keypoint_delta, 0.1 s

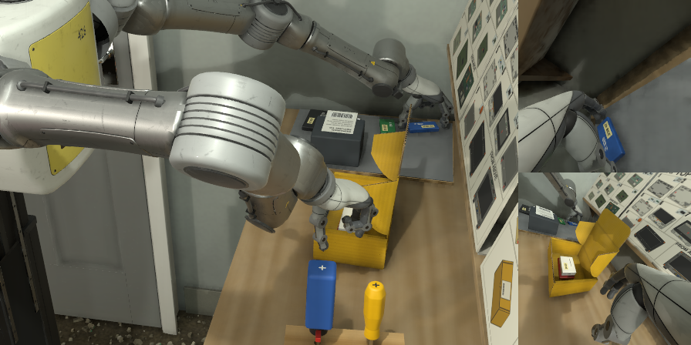R 134 728 959, 2 100 8, 86 -6 50, 55, tips 13 16 134, 25 86 135, 6 87 135, -11 44 71. L 421 847 1595, 2 98 21, -100 4 -9, 95, tips 10 4 134, 26 -106 135, 7 -106 136, -11 -43 71. Base. Camera 880, 0 53 85, 100 1 0

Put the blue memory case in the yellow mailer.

R499500501496499498504499503t500499500i501500500m500500500r500500500 L499502502500501501500500501t500500500i500500500m500500500r500500500 B500500500
